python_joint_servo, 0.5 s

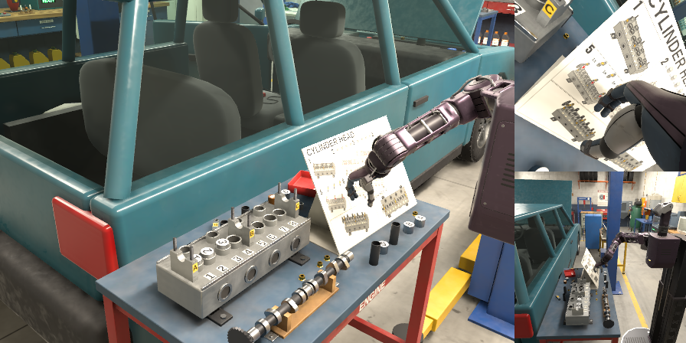R joints 79 57 -111 113 31 -72 85, 474 -265 942, -8 -21 -97, 97 -23 -3, 42, tips 13 12 105, 20 67 105, 6 67 106, -8 33 55, -17 33 50. Torso joints 777. Base. Camera -75 832 1559, 58 -70 -41, -76 -65 2
arm.servo_j([1.370, 0.996, -1.931, 1.972, 0.547, -1.251, 1.489])
arm.gripper.move(0.042)
arm.move_thumb(0.013, 0.012, 0.105)
arm.move_index(0.020, 0.067, 0.105)
arm.move_middle(0.006, 0.067, 0.106)
arm.move_ring(-0.008, 0.033, 0.055)
arm.move_little(-0.017, 0.033, 0.050)
torso.move(0.777)
base.move(0.000, 0.000, 0.000)

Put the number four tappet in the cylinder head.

arm.servo_j([1.296, 1.240, -1.984, 1.907, 0.435, -1.132, 1.486])
arm.gripper.move(0.043)
arm.move_thumb(0.013, 0.011, 0.105)
arm.move_middle(0.006, 0.068, 0.106)
arm.move_little(-0.017, 0.033, 0.051)
torso.move(0.776)
